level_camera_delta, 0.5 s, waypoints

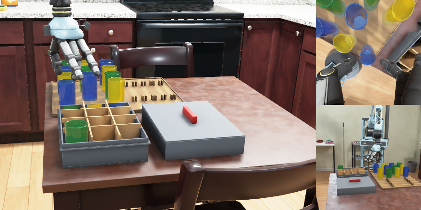R -285 350 1295, 3 100 -3, 70 -4 -72, 68, tips 0 -47 176, 30 124 157, 0 44 178, -30 122 159. Camera 1247, 1 33 94, 100 -3 0

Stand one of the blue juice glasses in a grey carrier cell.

R499505502501500500501t500499500m500500500r500503498
